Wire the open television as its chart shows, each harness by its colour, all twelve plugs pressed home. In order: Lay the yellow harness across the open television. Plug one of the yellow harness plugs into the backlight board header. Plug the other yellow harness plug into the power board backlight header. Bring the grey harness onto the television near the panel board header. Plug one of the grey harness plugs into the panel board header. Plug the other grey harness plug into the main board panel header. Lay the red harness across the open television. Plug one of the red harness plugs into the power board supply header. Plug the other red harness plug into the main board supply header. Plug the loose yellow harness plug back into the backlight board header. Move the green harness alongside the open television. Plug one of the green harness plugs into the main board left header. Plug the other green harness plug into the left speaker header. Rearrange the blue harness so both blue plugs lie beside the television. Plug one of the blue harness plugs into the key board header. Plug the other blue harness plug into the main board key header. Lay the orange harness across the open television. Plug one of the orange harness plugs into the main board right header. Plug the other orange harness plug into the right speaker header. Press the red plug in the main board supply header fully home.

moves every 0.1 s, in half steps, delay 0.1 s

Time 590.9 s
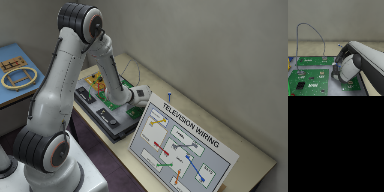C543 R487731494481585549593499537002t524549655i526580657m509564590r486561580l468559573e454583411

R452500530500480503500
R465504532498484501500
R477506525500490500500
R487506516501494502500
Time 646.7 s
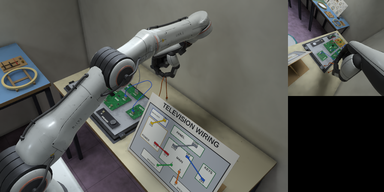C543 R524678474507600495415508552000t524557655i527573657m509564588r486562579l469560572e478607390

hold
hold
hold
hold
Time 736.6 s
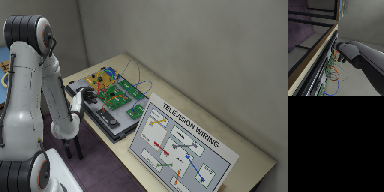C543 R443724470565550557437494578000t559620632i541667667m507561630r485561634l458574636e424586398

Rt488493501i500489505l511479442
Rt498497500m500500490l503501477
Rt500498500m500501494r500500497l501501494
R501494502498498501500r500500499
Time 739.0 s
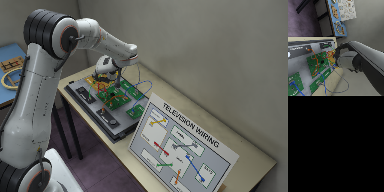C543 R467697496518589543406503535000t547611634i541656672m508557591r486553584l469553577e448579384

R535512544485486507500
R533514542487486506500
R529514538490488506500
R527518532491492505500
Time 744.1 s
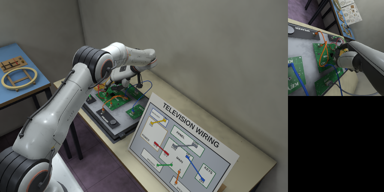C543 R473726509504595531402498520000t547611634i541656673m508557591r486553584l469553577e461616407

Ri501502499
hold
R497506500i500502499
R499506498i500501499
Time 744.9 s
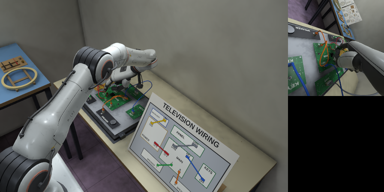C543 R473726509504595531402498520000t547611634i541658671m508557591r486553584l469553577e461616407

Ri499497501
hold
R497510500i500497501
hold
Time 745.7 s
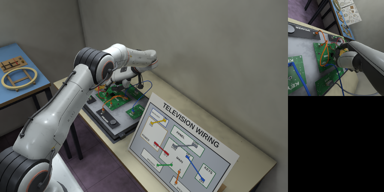C543 R473727509503595531402497520000t547611634i541657672m508557591r486553584l469553577e462617407

R497486500
R499480498i500497501
R502470499
R505466496i500501500
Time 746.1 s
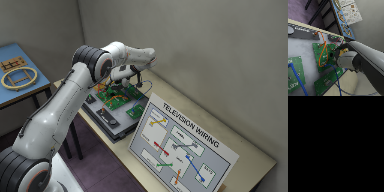C543 R473724509506595530402499520000t547611634i541653673m508557591r486553584l469553577e460613406

R506464495i500502499
R506460495i500502499
R503468495
R502484496
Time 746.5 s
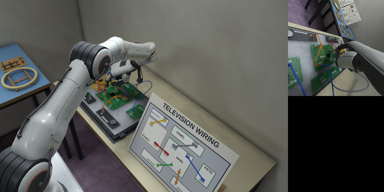C543 R474716509506595531402500521000t547611634i541655672m508557591r486553584l469553577e460609404

hold
hold
R500496497
R502482496
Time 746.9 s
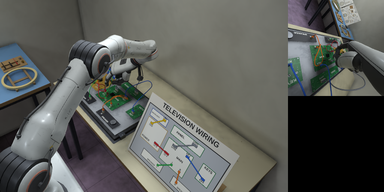C543 R475715509506595530402500521000t547611634i541655672m508557591r486553584l469553577e460609404

R502464496
R499444496
R495432494502502499500
R481436490503504497500
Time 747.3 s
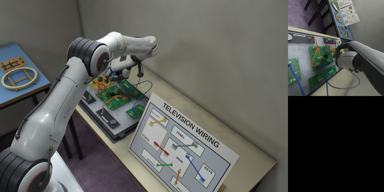C543 R475708508506595531402500521000t547611634i541655672m508557591r486553584l469553577e459605402

R464448489506508498500
R447456487510512497500
R435458485513516494500
R425460482516518491500
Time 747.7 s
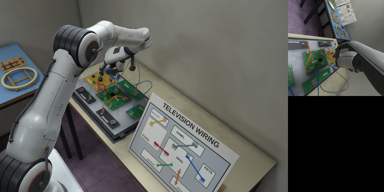C543 R466696507512593536404501528000t547611634i541655672m508557591r486553584l469553577e450587393

R420464483518518493500
R420478492519518492500
R420492502521520490500
R424504506519520492500
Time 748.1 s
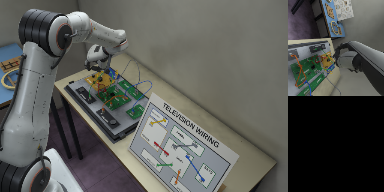C543 R449689506524586546410502543000t547611634i541656672m508557591r486553584l469553577e437574382

R431508506519520492500
R447508506515516493500
R457506505513514494500
R464506504512510495500
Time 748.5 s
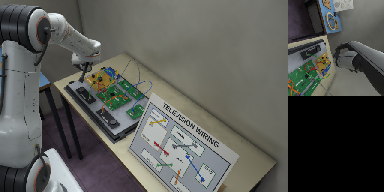C543 R436690508536578551417502556000t547611634i541656672m508557591r486553584l469553577e429572380

R469506503509508495500
R473502505507508496500
R477502504507506496500
R483502501506504498500
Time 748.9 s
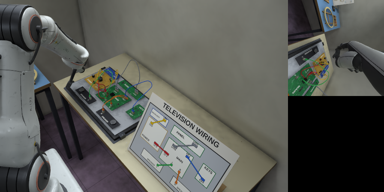C543 R430692509542574553421501561000t547611634i541656672m508557591r486553584l469553577e426572380

R489502499504504499500
hold
R499498498502500499500
hold
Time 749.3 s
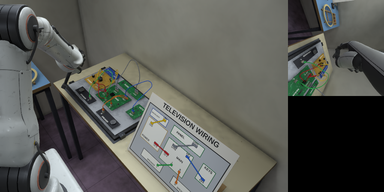C543 R427693509544572553423500564000t547611634i541656672m508557591r486553584l469553577e424572381

hold
hold
Rt499491511i498500501m500498506r500500501
Rt496462533i494497503m500500533r500494515l501497505
Rt487414544i491494504m499536573r498510560l502497538
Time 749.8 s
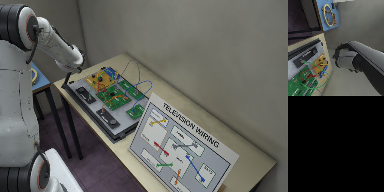C543 R427692509544572554423500563000t546599649i539656673m508554602r486551588l469552578e424572381

Rt483400530i492493503m498582576r495558585l497529571
Rt480419509i495495502m498579548r492595567l488582564
Rt486452496m499548512r494580527l489588530
Rt492478495m500523500r502543501l498555499
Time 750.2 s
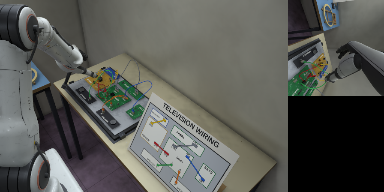C543 R427693510544572554423500563128t524493678i530649677m506636679r479634675l460622655e424572381

Rm500513499r503516497l501521493
Rl501512494
Rt500499500r501503499
Rm500501500
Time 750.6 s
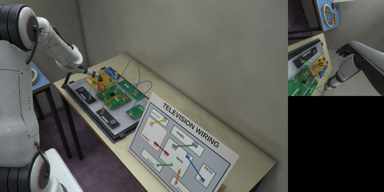C543 R427692510544572554423500563136t521484675i530648677m506649678r482650672l460646646e424572381

hold
hold
hold
hold
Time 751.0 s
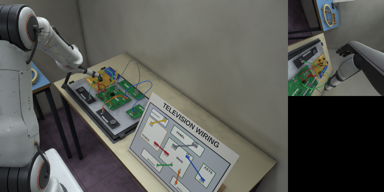C543 R427692510544572554423500563136t521484675i530648677m506649678r482650672l460647646e424572381

hold
hold
hold
hold
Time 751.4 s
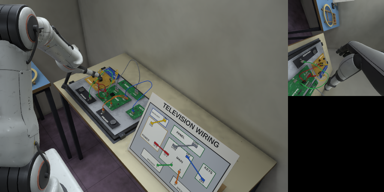C543 R427692510544572554423500563136t521484675i530648677m506649678r482650672l460647646e424572381

done
